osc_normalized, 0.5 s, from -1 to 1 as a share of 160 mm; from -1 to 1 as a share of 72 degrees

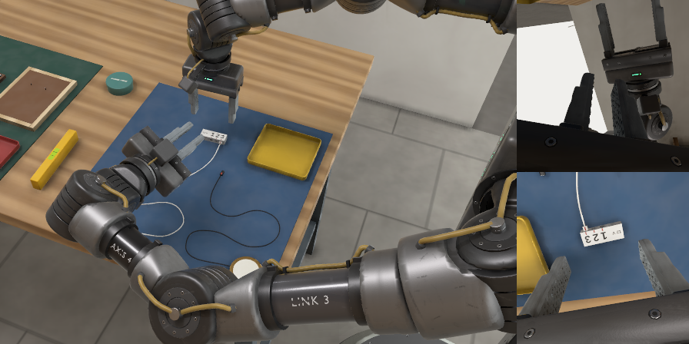R 657 -39 79, 0 0 -100, 96 26 0, 71. L 609 98 153, -4 -99 -12, 88 -9 47, 20. Camera 147 680 905, 32 -58 -75, -85 -53 5

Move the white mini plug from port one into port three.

[0.001, -0.004, 0.187, 0.000, 0.000, 0.000, -0.29, 0.000, 0.000, 0.000, 0.000, 0.000, 0.000, 0.64]
